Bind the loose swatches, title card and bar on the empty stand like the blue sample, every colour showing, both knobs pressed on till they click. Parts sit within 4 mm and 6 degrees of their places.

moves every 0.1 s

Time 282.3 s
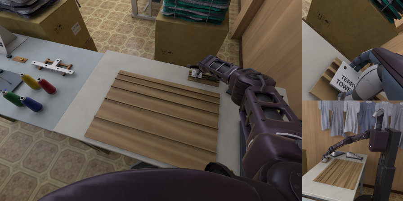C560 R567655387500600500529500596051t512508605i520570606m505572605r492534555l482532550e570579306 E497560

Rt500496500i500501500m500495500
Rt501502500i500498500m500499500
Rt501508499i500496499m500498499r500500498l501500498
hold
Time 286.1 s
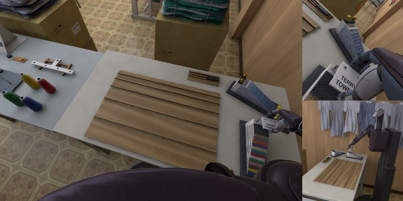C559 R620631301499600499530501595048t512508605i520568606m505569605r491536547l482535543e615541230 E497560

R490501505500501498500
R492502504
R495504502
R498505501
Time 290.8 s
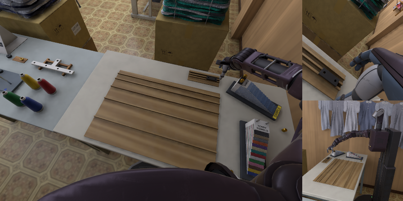C560 R588635374499600499529501596063t513502605i520577606m505577605r492533556l482533550e597564291 E497560

R492538517
R498537505
R500531500
R500519499
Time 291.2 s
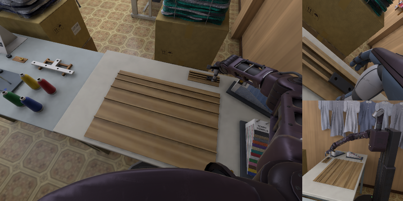C560 R586649379500600500529501596063t513502605i520577606m505577605r492533556l482533550e587573297 E497560

R500507499
hold
hold
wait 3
R499499498
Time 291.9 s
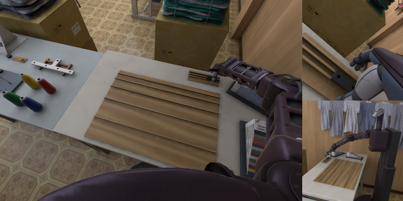C560 R587651379500600500529500596063t513502605i520577606m505577605r492533556l482533550e586574297 E497560

hold
hold
hold
R500499499500499500500t500510500i500490500m500488500
R501499499t500511500
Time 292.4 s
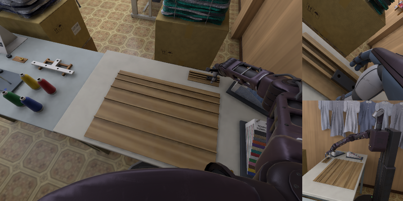C560 R587651378500600500529500596059t513503605i520575606m505574605r492533556l482533550e587574297 E497560

Rt500510500i500490500m500488500
Rt500508500m500495500
R499503499t500503500i500495500m500497500
R499507499t500502500
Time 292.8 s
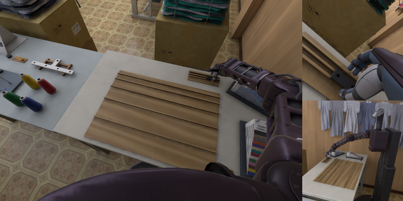C560 R587651378500600500529500596037t513515605i520565606m505563605r492533556l482533550e586575297 E497560

R498508499t500502499i500496499m500497499
R499505499t500508498i499495499m500495499r500501498l500500499
Rt500501500i499500500m501500500r500501500l500500501
Ri500501500
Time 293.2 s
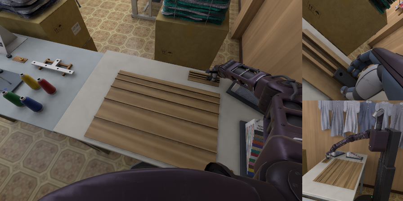C560 R587654378500600500529500596028t513519604i520560605m505559604r492534555l482533549e585576297 E497560

Rm500503501r500500501l500500501
Ri501502500
Ri501502500
Rt500506500i500496500m500495500
R499500500
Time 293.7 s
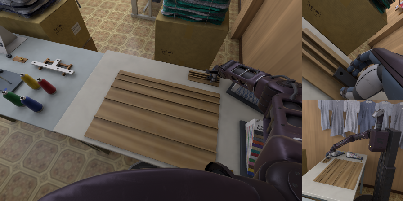C560 R587654378500600500529500596028t513519605i520559605m505559605r492534556l482533551e585576297 E497560

R499501500t500506500m500495500
Rt500505500i500496500m500495500
Rt500504500i500496500m500496500
Rt500500499m500499500
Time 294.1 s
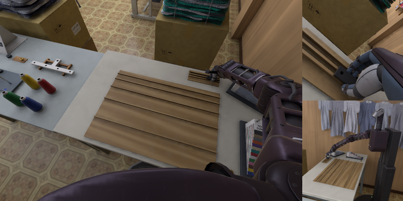C560 R587654379500600500529500596020t513523605i520555605m505555606r492534556l482533551e585577298 E497560

Rt500505498i500499500m500498499l501500499
Rt501512497i499497499m500495498r500500497l501500498
Rt501517495i499495498m500493497
Rt501515496l501500498
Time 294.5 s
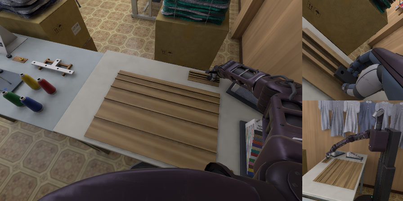C560 R587654379500600500529500596018t513525604i520555605m506555605r492534553l483533549e585577298 E497560

Ri499493498m499492497r500500498l501500498
R499497498r500500498
R499486498r500500498l500500498e508489499
R500473496
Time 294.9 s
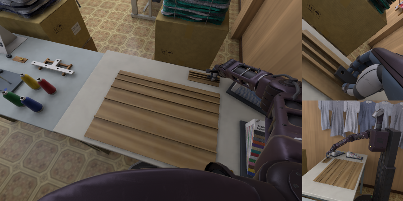C560 R587651378500600500529500596018t513525604i519555605m505555605r492534551l483533546e586575297 E497560

R504459489r500500498l500500498
R509452479
R514452467
R517458458r500501498l500501499
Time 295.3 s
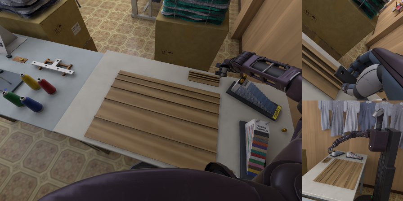C560 R591634369500600501529499596018t513525604i519555605m505555605r492534550l483533545e599565288 E497560

R520466452
R522473449
R524478446
R524483445r499501499l500501499
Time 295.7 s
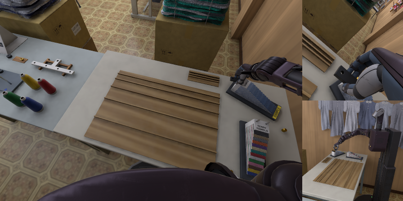C560 R601624349500600501529499596018t513525604i519555605m505554605r492535548l482534544e611556269 E497560

R524488444
R525493443
R525497444
R525502444
